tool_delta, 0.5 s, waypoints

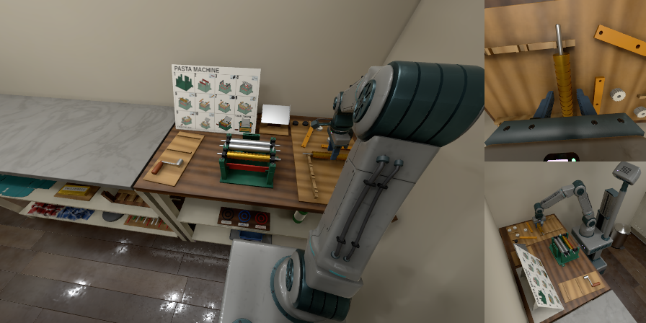R 377 486 474, 17 98 -2, 13 0 99, 44. Base. Camera 538, 0 75 66, 100 0 0

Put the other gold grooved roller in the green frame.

R500500514 B500500500
